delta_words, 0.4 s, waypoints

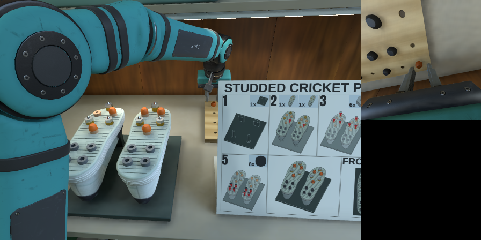R 103 423 780, 3 95 32, -100 0 9, 31. Base. Camera 478, -3 55 83, 100 5 0

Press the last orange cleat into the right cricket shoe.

R right 6 away 5 tipaway 0 B500500500
